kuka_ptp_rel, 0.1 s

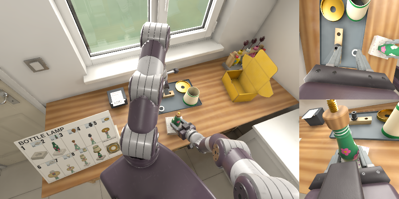R joints -42 58 63 43 -46 -50 13, 362 245 71, 15 87 -48, 99 -17 0, 55. L joints 40 50 4 104 50 19 63, 432 424 168, 27 -10 -96, -50 -86 -5, 45. Torso joints 903. Base. Head 50 56. Camera -11 59 897, 36 43 -83, 76 -64 0

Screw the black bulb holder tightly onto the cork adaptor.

R: GRIP(42.7)
L: PTP_REL {A1 -0.44, A2 4.27, A3 -2.41, A4 -4.72, A5 -11.76, A6 3.39, A7 11.62}
